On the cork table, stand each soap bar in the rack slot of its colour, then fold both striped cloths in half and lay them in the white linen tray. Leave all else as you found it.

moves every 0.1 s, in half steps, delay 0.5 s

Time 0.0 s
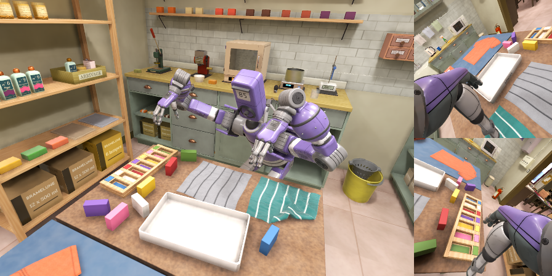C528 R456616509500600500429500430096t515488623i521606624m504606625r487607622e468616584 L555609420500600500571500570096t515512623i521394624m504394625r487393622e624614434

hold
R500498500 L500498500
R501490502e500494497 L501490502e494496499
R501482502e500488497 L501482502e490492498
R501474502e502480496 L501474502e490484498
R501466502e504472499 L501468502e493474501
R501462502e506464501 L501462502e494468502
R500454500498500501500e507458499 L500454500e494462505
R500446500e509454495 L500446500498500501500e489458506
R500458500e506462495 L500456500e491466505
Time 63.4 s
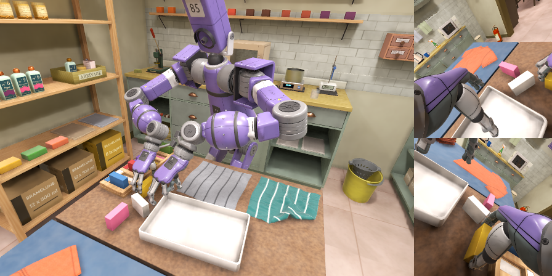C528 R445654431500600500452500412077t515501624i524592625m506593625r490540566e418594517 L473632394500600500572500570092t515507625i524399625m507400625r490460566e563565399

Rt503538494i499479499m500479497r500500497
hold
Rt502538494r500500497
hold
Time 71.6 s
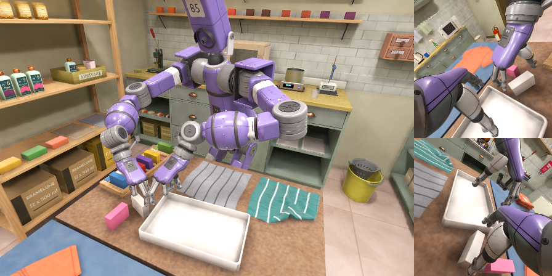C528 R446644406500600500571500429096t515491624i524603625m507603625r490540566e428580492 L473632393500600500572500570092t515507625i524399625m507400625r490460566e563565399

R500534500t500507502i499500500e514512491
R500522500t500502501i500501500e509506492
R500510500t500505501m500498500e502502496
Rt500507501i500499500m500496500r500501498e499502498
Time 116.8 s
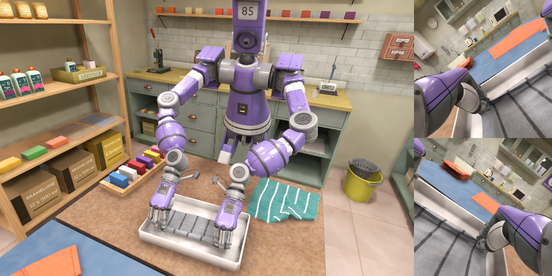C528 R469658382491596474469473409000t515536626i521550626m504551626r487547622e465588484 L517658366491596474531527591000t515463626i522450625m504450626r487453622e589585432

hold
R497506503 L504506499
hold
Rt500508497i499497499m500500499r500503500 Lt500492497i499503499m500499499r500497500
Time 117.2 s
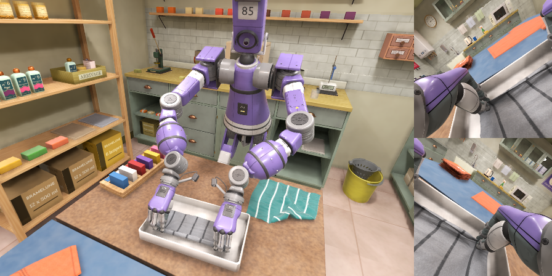C528 R469658381491596474469472409000t515536626i521550626m504551626r487547622e466589483 L516659365491596475531527591000t515463626i522450625m504450626r487453622e588586432

Rt500500498i500506500m500507499r500507499 Lt500500499i500494501m500492500r500492500
Rt500494499i500511501m500512500r499516500 Lt500507499i499489501m500488500r499484500
R497506503502500499500t500492499i500509499m500513500r500512500 Lt500508499i500485500m500487500r500487500
R500502500502500499500t499491500i500511499r501509500 Lt499509499
R500502500t500492500m500504500r501506500 Lt499508500i500493499r501495500
Ri500504500 Lt499507500
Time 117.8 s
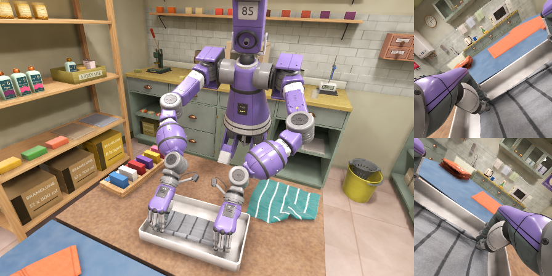C528 R469658381491596474469472409000t515536626i521550626m504551626r487548622e466589483 L516659365491596475531527591000t515463626i521450626m504449625r487452622e588586432

Rt500495501i500502501 Lr500497500
R500498497498500501500t499495501 L497500497498500501500t499506501
R499492493494500502500t499494501i500501500m500501500r500501500 L496494493494500502500t499506501i500499500m500499500
R497482487488500505500 L495484488488500505500t500505501r500499500
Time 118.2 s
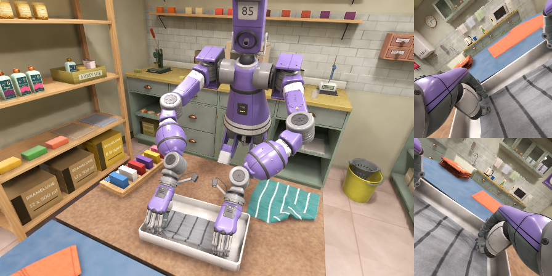C528 R469659381492596475469473409020t515530624i521563625m504565625r488563621e466589483 L517659365492596475531527591019t515470624i521435626m504435625r487437622e588586432

R493472482484500506500t500498500i500502500m500502500r500502500 L495472481484500506500t500504500i500498500m500498500r500498500e502496499
R493464482481500505500i500503500m500503500r500503500 L495462481482500507500t501499500m500497500e505490496
R494458487481500505500t501501500 L494456487482500507500i500497500m500497500r500497500
R502450509t500496500i500507500m500507500r500507500e466482515 L502450509i500498500
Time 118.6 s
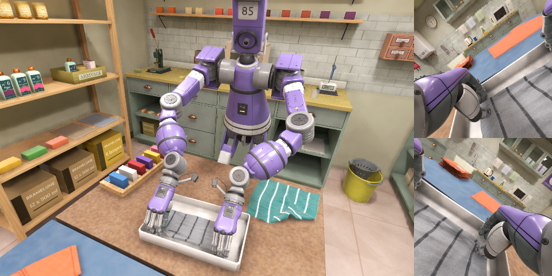C528 R468658381491596474469472409024t515527624i521566626m504565626r488566622e466589483 L517659364491596474531528591023t515473624i521435626m504435625r487434622e588586432

R513444531t501500500i500502500m500502500r500502500e449468524 L511444532497500500500i500498500m500498500r500498500
R529444551504500499500t500495500i500506500m500506500r500506500e446466529 L531444550503500497500
R547454563507502496500t500499500i500501500m500501500r500501500e455472527 L548454559507502496500m500501500
R566466565510502497500t500494500i500506500m500506500r500506500e473480517 L570466556510504497500m500501500
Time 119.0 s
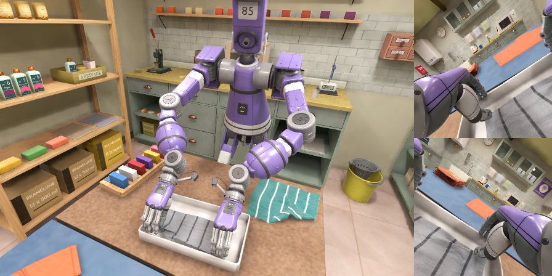C528 R467650377487591461470459414030t515524624i521568625m504568626r488568622e464589485 L515651360487591461529541586029t515476624i521433626m504432625r487432622e590585432

R582484562512502495500t500490500i500510500m500510500r500510500e493492504 L586484554512504495500t500499500i500501500r500501500
R592492561512504495500t500489500i500510500m500511500r500511500e506500495 L595494552513504494500t500496500i500503500
R594500560515504496500i500507500e515504487 L596500550513504494500t500499500i500502500m500501500
R597500560515504496500e523508481 L600500549513504494500t500498500i500502500r500502500
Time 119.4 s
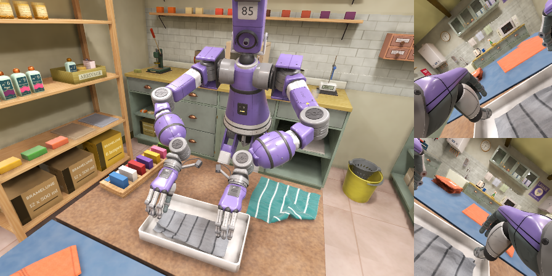C528 R471640385487591461470459414037t515521625i521573625m504573626r488573622e456584489 L520640368487591461529541586029t515475624i521431626m504431625r487430622e598579430

R597502560513504494500e529510476 L600502549513504494500
R597500560513504494500e535512474 L600502549513504494500t500498500i500502500r500502500
R597502560513504494500e542514473 L600500549513506494500t500499500m500501500
R597502560513504494500e548518470 L600500549513506494500t500498500i500502500r500502500
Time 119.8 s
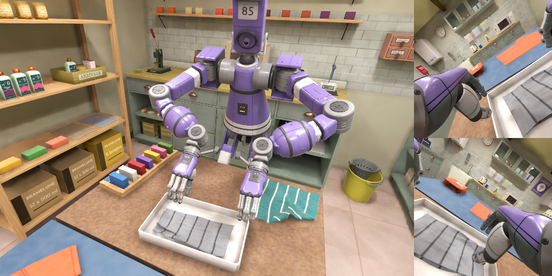C528 R491636400489595469466467412058t515510625i521583626m504584626r488584622e453582490 L540636381489595470533532589025t515473624i521433626m504432625r487431622e623572434

R595500559512504495500e553518469 L598500549512504495500t500496499i500503499m500502500r500502500
R592500558513504497500e560520472 L595502549512504495500t500499500i500501500m500503500
R592498558512504495500e564520473 L596500547513504494500t500497499i500503499m500501499r500502500
R595498559513504494500e571522475 L599500548513504494500t500501500i500500501m500501500
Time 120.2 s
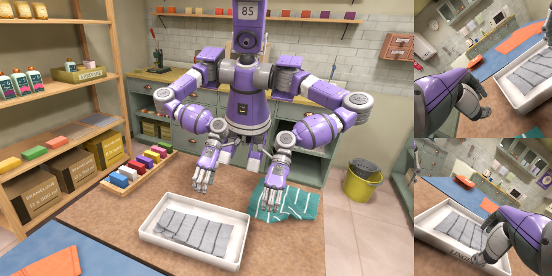C528 R509636412492597477463476410060t515509625i521584626m504585626r488585622e458584487 L559637391492597477537524590023t515472624i521434626m504433625r487433622e638568441

R592502558513504494500e573524479 L596500547512504495500t500499500i500501500r500502500
R592500558512504495500e578522482 L596500547512504495500t500497499i500501499m500501500
R590500558512504495500e582522486 L594500547512504495500t500499501i500501500m500503500
R579498549510504497500 L583498541511504494500t500499500i500502500m500501500r500501500
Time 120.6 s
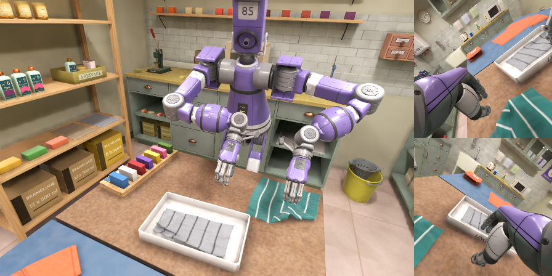C528 R532636427495599487459486410060t515509625i521584626m504585626r488585622e473589479 L583636403495599487541513590019t515469624i521437625m504435625r487435622e659563461

R559500537507502496500 L561500530507504496500t499502501i500498501
R533500522 L535500518506502498500t500499500i500501500m500501500
R511500507 L512500505t500495499i500502499
R500502500 Lt500499500i500501500m500499500
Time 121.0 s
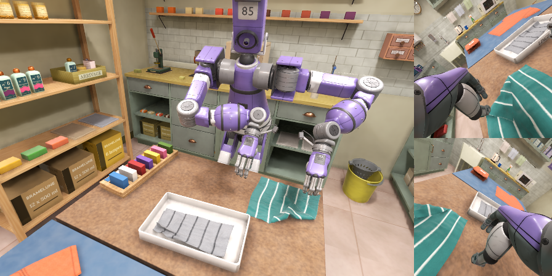C528 R552636440499600496456496411060t515509625i521584626m504585626r488585622e490594476 L604636414498600496544504590015t516467623i521438625m504436625r487437622e669560483

Lt500501500m500501500
hold
hold
L486516496
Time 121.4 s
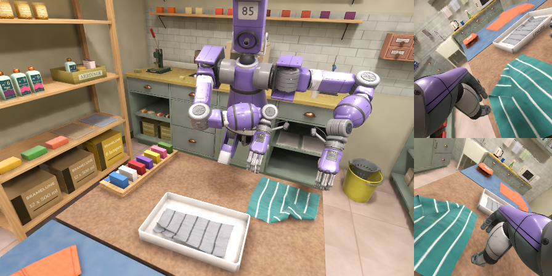C528 R561636445500600499455499411060t515509625i521584626m504585626r488585622e497596475 L613636419499600500546500589015t515468624i521438625m504437625r487438622e671558490

L471532490
L458546483
L451552481
L449554482
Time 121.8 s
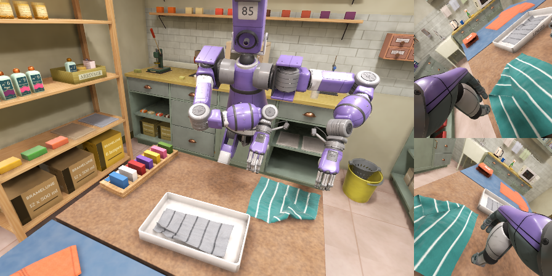C528 R561636445500600499455500411060t515509625i521584626m504585626r488585622e497596475 L613636419500600500545500589014t515468624i521439625m504438625r487438622e671558490

L455552483
L460550486
L464550488
L478544492
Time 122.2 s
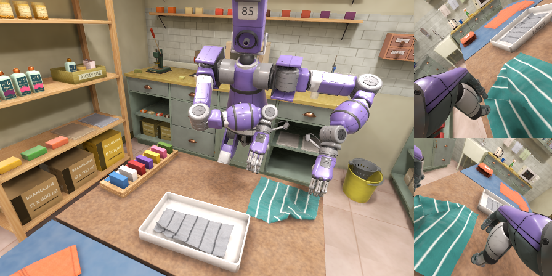C528 R561636445500600499455500411060t515509625i521584626m504585626r488585622e497596475 L605645416500600500545500589014t515468624i521439625m504439625r487438622e668561478

L492536496
L500524500
L500514500499500498500
L500506500
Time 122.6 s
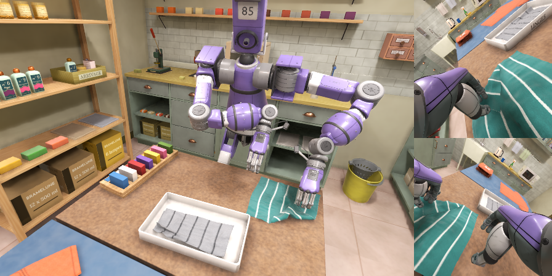C528 R561636445500600499455499411060t515509625i521584626m504585626r488585622e497596475 L596656412500600500545500589014t515468624i521439625m504439625r487438622e661565464

Li500499500
hold
Lt500500501m500499501
L502506499
